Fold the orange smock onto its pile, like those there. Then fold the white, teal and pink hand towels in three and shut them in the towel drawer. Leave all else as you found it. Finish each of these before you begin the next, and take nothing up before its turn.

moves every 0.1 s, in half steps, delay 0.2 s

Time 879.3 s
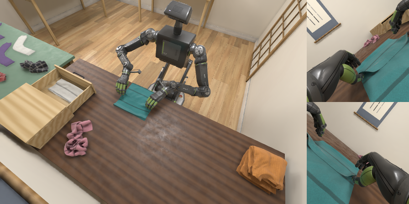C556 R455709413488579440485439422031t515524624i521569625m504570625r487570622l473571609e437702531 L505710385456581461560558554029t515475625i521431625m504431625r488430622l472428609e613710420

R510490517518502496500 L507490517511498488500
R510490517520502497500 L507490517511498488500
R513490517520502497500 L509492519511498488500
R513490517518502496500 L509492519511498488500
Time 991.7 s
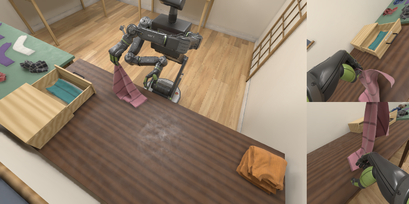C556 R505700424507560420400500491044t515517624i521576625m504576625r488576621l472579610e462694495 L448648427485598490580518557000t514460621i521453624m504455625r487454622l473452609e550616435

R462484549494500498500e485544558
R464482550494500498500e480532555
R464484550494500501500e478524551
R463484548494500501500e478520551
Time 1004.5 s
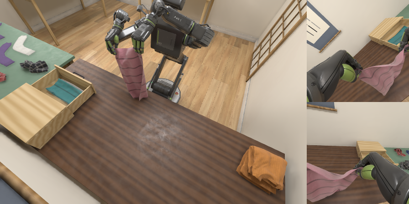C556 R449636438518587453420485442000t513550623i523552626m502554626r488547621l472549610e428660509 L486615414487598486565519574000t514459621i521453625m504455625r487454622l473452609e578602432

R524456490508476520500e498438499 L538494488499504502500e525502493
R525454489508476520500e501436498 L538490488496504502500e539504491
R525458489509476521500e504436501 L538494488496504502500
R527456490508476520500e508438499 L537492490498504503500
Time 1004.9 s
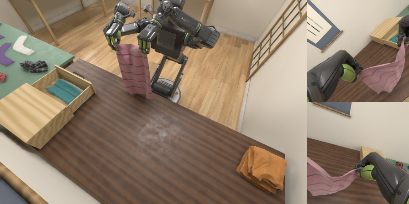C556 R454626436510592463437478426000t513550623i523552626m502554627r488547621l472549610e428643509 L495614411486598484566521572000t514459621i521453625m504455625r487454622l473452609e588603430

R526456491508476520500e511442498 L539494491498504503500
R524456490508476520500e515442496 L539492491
R525456489508476520500e520450490 L537492490499504502500
R524460490506478519500 L534492490498504503500
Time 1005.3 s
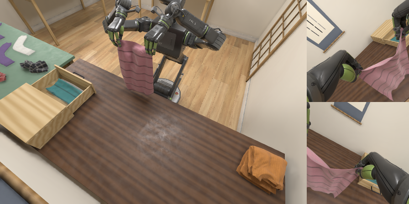C556 R458618434503595470452475416000t513550623i523552626m502554627r488547621l472549610e429633509 L502613408483597483567524570000t514459621i521453625m504455625r487454622l473452609e595605429

R515474496503486512500 L521496495
L507498500
hold
hold
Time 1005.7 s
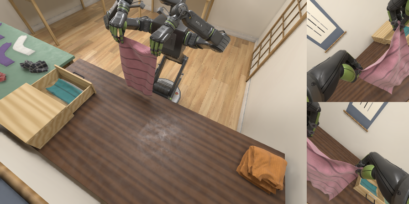C556 R462612432496596474466474410000t513550623i523552626m502554627r488547621l472549610e433624506 L507612406481597482568526569000t514459621i521453625m504455625r487454622l473452609e601607428

R500498503500500500500
hold
hold
hold
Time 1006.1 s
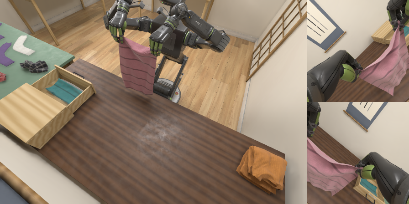C556 R462612432496596474466474410000t513550623i523552626m502554627r488547621l472549610e433624506 L507612406482597482568526569000t514459621i521453625m504455625r487454622l473452609e601607428

hold
L499496504
hold
L500498503
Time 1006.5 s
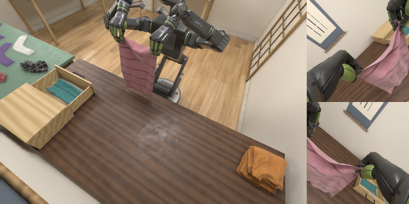C556 R462612432496596474466474410000t513550623i523552626m502554627r488547621l472549610e433624506 L507612406482597482568526569000t514459621i521453625m504455625r487454622l473452609e601607428

hold
hold
hold
hold
